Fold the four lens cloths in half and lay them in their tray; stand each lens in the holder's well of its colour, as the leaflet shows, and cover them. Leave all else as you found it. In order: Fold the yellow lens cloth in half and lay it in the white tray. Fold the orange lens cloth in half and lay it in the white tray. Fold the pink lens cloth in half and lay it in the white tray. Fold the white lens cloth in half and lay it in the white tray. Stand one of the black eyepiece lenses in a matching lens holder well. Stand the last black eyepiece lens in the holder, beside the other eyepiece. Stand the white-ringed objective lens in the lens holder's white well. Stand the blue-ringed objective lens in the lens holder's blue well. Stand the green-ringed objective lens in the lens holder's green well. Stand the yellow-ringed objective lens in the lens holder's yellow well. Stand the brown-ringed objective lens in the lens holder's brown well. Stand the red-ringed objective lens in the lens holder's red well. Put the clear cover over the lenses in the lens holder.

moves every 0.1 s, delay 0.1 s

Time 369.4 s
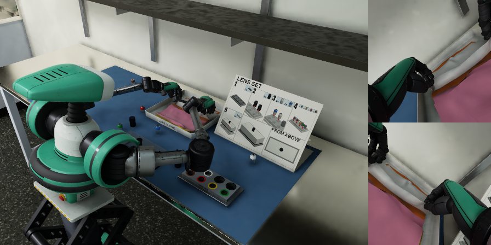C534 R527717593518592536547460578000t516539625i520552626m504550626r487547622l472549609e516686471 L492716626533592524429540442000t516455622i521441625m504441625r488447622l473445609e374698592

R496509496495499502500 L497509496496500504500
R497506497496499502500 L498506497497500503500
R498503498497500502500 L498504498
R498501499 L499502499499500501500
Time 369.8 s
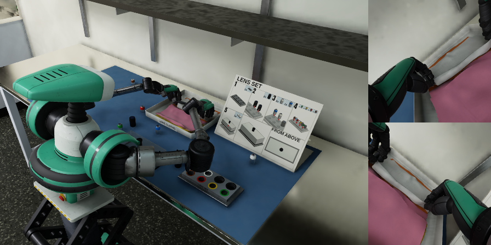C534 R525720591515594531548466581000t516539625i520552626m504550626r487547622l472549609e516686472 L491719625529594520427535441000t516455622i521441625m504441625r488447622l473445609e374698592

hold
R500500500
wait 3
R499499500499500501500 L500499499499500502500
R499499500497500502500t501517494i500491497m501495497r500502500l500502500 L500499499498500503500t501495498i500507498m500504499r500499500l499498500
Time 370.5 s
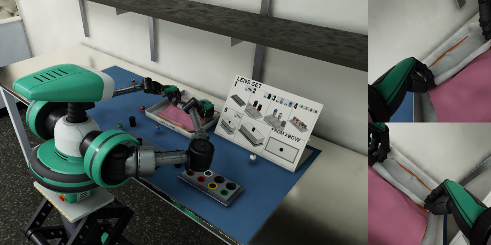C534 R525720591515594530548466581000t516539625i520552626m504550626r487547622l472549609e516686472 L491719624528594519427534441000t516455622i521441625m504441625r488447622l473445609e375698592

R499499499495500503500t500504498i500501499m500503499r500507500l500506500 L499499499497500504500t500506500i500501499m500499499r500494500l500494500
R499500498494500503500t499502499i500500499m500502499r500506500l500505500 L498500498495500506500t499510502i500499500m500499500r500494500
R498499497492500504500t499496499i500506499m500508499r500510500l500509500 L498499497494500507500t499516502i500493500m500493500r500489500l500492500
R497499497490500506500t499499499i500502499m500503499r500503500l500504500 L498499496493500509500t499509502i500496501m500497501r500496500l500495500
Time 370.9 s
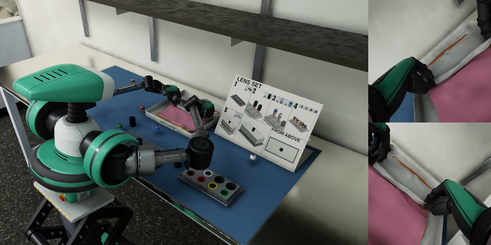C534 R525720591511597524550474583000t515539625i521554626m504553626r487553622l472554609e516684474 L490719624521597514425526439006t515462624i521441625m504441625r488441622l473440609e378696592

R496498497489500507500t500493500i500507500m500507500r500507500l500506500 L497499495492500510500t500509500i500493500m500493500r500493500l500492500
R495499496490500506500t500497500i500503500m500502500r500503500 L496498494492500509500t500502500i500499500m500499500r500498500l500497500e511488500
R494498494491500505500t500492500i500507500m500507500r500508500l501508500 L495498493493500508500t500507500i500494500m500494500r500493500l500493500
R493497492492500504500t500498500i500502500m500502500r500503500l500504500 L494497492495500507500t500502500i500498500m500498500r500498500l500498500
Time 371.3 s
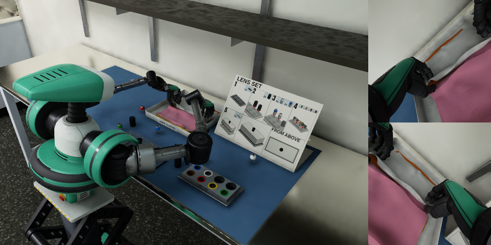C534 R523720589503599510551490585010t515534624i521560625m504560625r487560622l472561609e514681478 L488719621509599504423510437021t515472624i521435625m504435625r487434622l472433609e382692592

R493496492494500504500t500493500i500507500m500507500r500507500l500508500 L493496492496501505500t500507500i500494500m500493500r500494500l500493500
R493493492496499503500t500497500i500503500m500502500r500502500l500503500 L493493492497500504500t500502500i500499500m500499500r500499500l500498500
R493489492t500492500i500507500m500507500r500507500l500508500 L493489493t500505500i500495500m500495500r500495500l500495500
R493485492499500500500t500498500i500502500m500502500r500502500l500502500 L494485492499500501500t500502500i500498500m500498500r500498500l500498500
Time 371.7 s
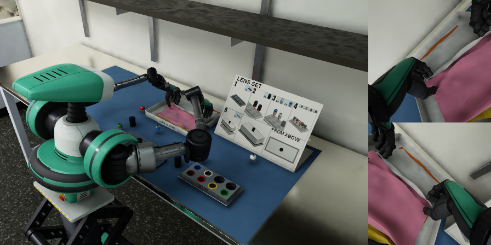C534 R520718585498600502551499586022t515528624i521566625m504565625r487566622l472568609e515679478 L485717618502600499423501437032t515477624i521430625m504430625r487429622l472427610e382690592

R494482493t500493500i500507500m500507500r500507500l500507500 L494481493t500504500i500496500m500496500r500496500l500497500
R495479494501500499500t500494500i500506500m500506500r500506500l500506500 L494479494501500499500
R496479495502500499500 L495479496502500498500
R497482496502500499500 L497482497502500498500
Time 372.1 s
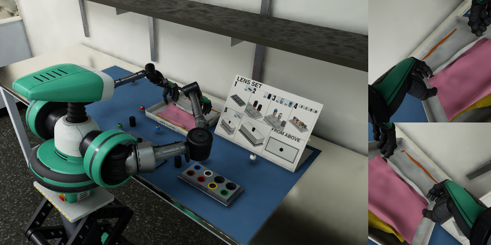C534 R517710582499600503551498586038t515520624i521574625m504574625r487574622l472576609e515676476 L483709615503600500422502437040t514481624i521426625m504426625r487425622l472424610e381688593

R498489498 L499489498
L500495499
L500499500
hold
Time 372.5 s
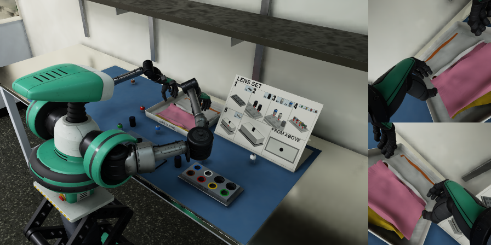C534 R517707582499600504551497586040t514519624i521574625m504574625r487575622l472577609e515675475 L483706615504600501423504437040t514481624i521426625m504425625r487425622l472424610e380687593

hold
Rt500499500i500502501m500501500
Rt500492501i501509502m500505501r500495498l501499500
Rt500481502i501517502m501516502r501481487l503484496
Rt501474500i502525499m502525501r502466464l506466481
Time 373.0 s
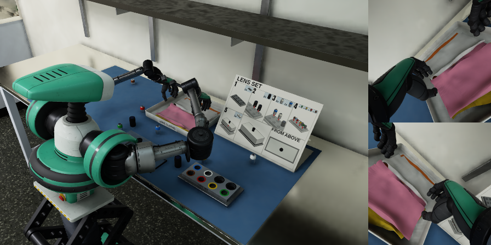C534 R517707582499600504551497586057t514510626i522584627m504581626r488566617l473572609e515675476 L483706615504600500422504437040t514481624i521426625m504425625r487425622l472424610e380687593

Rt501477497i502522497m502525499r502472456l506466463
Rm502516498r502487465l506482458
Rr501498483l501496474
Rl500500489
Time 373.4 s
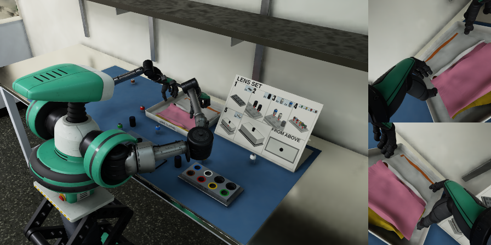C534 R517707582499600504551497586096t515488623i524606624m507606625r490539571l479539564e515675476 L482706615504600500422504437040t514481624i521426625m504425625r487425622l472424610e380687593

Rm500501500r500501495l500500495
Li500498500
Rr500500498l500500498 Lt500507501i501491502m500495501r500506498l500501500
Rr500500499 Lt500518501i501480501m501485501r501520487l503515496
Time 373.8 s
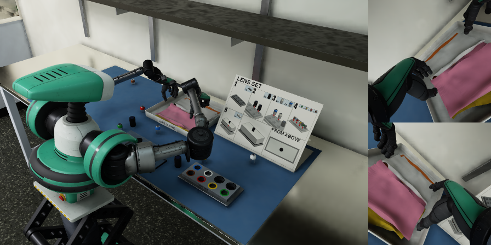C534 R517707582499600504551497586096t515487623i524606624m507606625r490540567l479539560e515675476 L483706615504600500422504437044t514482625i521422626m504424626r487426621l472424610e380687593

Lt501524500i502477500m502475501r502534464l506533481
Lt501523498i502479497m502475499r502528455l506533463
Lt500515497m501483498r502513464l505519459
Lt500507498r501502483l502505474
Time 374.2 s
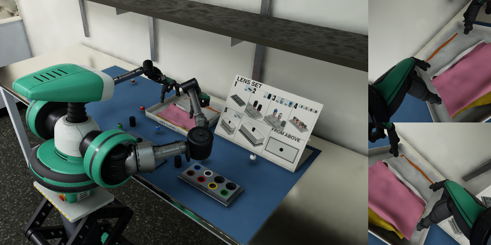C534 R517707582499600504551497586096t515487623i524606624m507606625r490540566l479539560e515675476 L483706615504600501423504437096t515509624i523397625m506396626r490461574l479461574e380687593

Ll500501489
Lr500500498l500500498
Lt500496501i501500500m500502500r500499496l500499496
L497499504500499500500t500494502i500499500
L492498509500498500500t500496501i500499500r500499498
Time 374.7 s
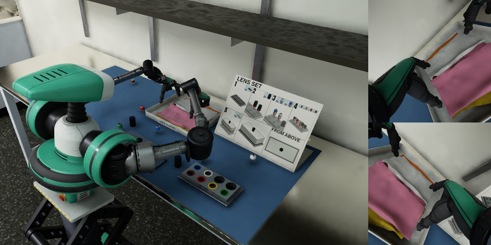C534 R517707582499600504551497586096t515487623i524606624m507606625r490540566l479539560e515675476 L482706615504600501423504437096t515509624i524398625m506395625r490461567l479461560e380687594

L488498515500496500500t500497501i499500500
L485497517500495500500t500492502i500503501m500504501r500499499l500500499
L483497520501494500500t500498500i500502500m500504500r500499500l500501500
L481497523501494500500t500499499i500503500m500505500l500501500e485497503
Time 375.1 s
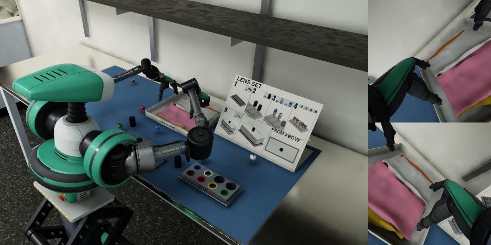C534 R517707582499600504551497586096t515487623i524606624m507606625r490540566l479539560e515675476 L478705621504600501426504433090t515503626i523399626m506397625r490460566l479461559e376687594

L479497525501494500500t500501499m500505500e485495504
L478497527501493500500t500499499m500505500
L476497529501493500500t500498500i501496498l500499500
L475497530501492500500t500497500i501497498m500503500
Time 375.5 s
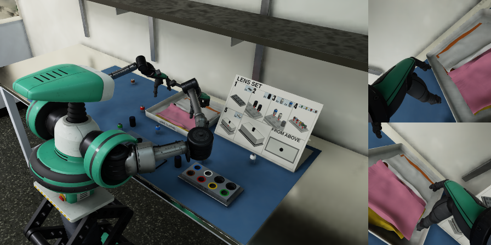C534 R517707582499600504551497586096t515487623i524606624m507606625r490540566l479539560e516675476 L469704632504600503433505426083t515502624i523405627m506404625r490459566l479462560e371686596

L474498532501492500500t500495500i500494498
L474498532501492500500t499500500i500491498m500501500
L473498533501492500500t500497500i500497498m500504500
L472498534501491500500t500497500i501504499m500505500
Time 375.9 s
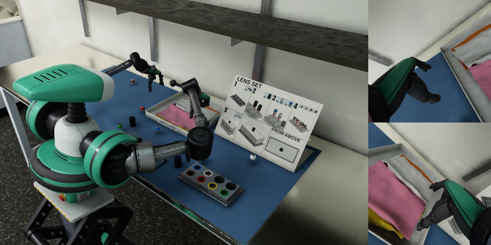C534 R517707582499600504551497586096t515487623i524606624m507606625r490540566l479539560e516675476 L458703646504600504442506418080t515500625i523402627m506407625r490459566l479461560e365685596

L472499534501491500500t500496500i500506499m500505500e490494501
L472499534501491500500t500496500i500504498m500504500
L472499535501492500500t500496500i500506499m500504500
L471501535501492500500t500496500i500499500
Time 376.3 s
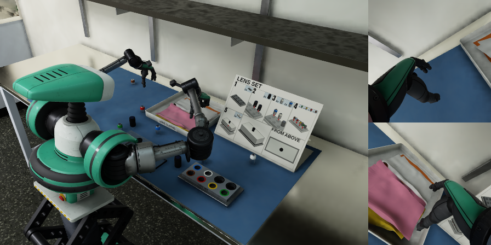C534 R517707582499600504551497586096t515487623i524606624m507606625r490540566l479539560e516675476 L446703660503600505453506412068t515494625i523410626m506413625r490459566l479461560e362684596

L470501536501491500500t500501500i501500500m501501500
L469502537501491500500t500496500i500504500m501504500
L469502538501491500500i500510500m500505500
L468503538501491500500i500504500m500505500
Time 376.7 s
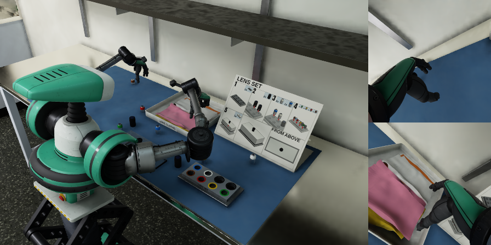C534 R517707582499600504551497586096t515487623i524606624m507606625r490540566l479539560e516675476 L436704674503600506462507408063t515492625i524412626m507416625r490459566l479461560e362682596

L470504535501491500500t500496500i500504500m500503500
L473505532501492500500t500499500i500501500m500501500
L478505527501493500500t500490499i500506499m500505499r500500498l500500499
L483505523501495500500t500498500i500502500m500503500r500501500l501500500
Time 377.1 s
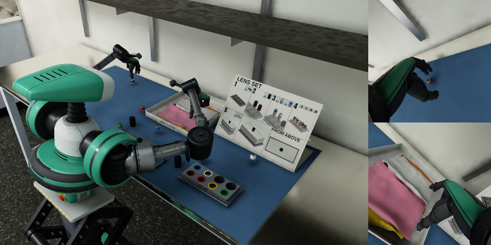C534 R517707582499600504551497586096t515487623i524606624m507606625r490540566l479539560e516675476 L423705689502600507475508404052t515487624i524419625m506420625r490459566l479461559e365680596

L488506517501497500500t500499500i500501500m500501500
L493506512501498500500t500492500i500505500m500505500r500500499l500500499
L497505508t500498500i500504500m500501500r499500500l499500500
L499506506t500494499m500503499
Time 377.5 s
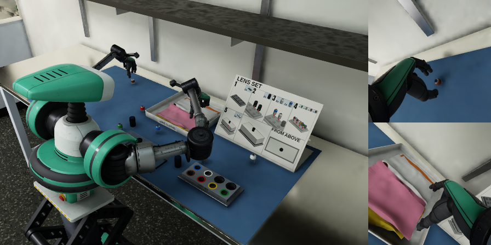C534 R517707582499600504551497586096t515487623i524606624m507606625r490540566l479539560e516675476 L419708695502600508478508403040t515480624i524424625m506425625r490460565l479461559e369679596

L500507504t500502500i500501500m500499500r500500501l500500501
L500507503
L501506502
L501505501
